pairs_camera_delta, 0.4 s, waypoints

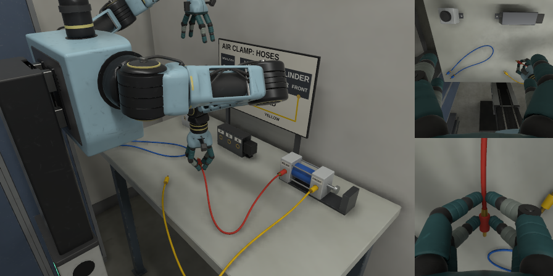R -23 90 1028, 3 87 48, -98 13 -17, 2, tips 18 -9 132, 19 9 131, -19 13 131, -19 -12 131. L -38 -382 1102, 3 87 48, 64 36 -68, 112, tips 19 66 131, 19 -66 131, -19 -66 131, -19 66 131. Base. Camera 645, -3 -87 -48

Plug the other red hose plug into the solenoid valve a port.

R: position x=+42 y=-49 z=+41 rotation rx=+0.1 ry=+32.7 rz=+18.3 grip=-2 thumb thumb_x=+0 thumb_y=+30 thumb_z=-20 index index_x=+0 index_y=-41 index_z=-32 middle middle_x=+0 middle_y=-40 middle_z=-29 ring ring_x=+0 ring_y=+39 ring_z=-30 | L: position x=+0 y=+0 z=+0 rotation rx=+0.0 ry=-0.1 rz=+0.1 | base forward=+0 left=+0 turn_left=+0.0
